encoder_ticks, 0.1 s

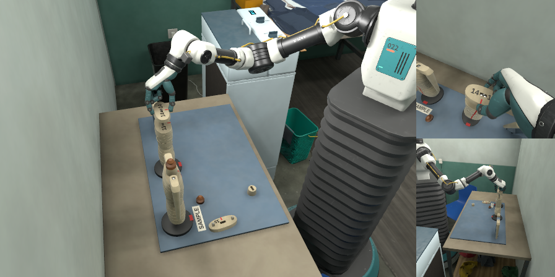R joints 28 48 89 44 -75 36, 553 -499 294, 19 30 -93, 87 -50 2, 29, tips 14 16 124, 14 75 125, 6 45 62, -10 43 56, -22 42 51. Torso joints 457. Base. Camera 1062 234 979, -52 -52 -68, -71 70 0
2365,2590,3066,2547,1197,2454,29,14,16,124,14,75,125,6,45,62,-10,43,56,-22,42,51,457,0,0,2048

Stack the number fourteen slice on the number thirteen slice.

2358,2589,3065,2546,1206,2454,14,15,31,121,16,61,123,6,45,63,-10,43,56,-21,41,51,457,0,0,2048
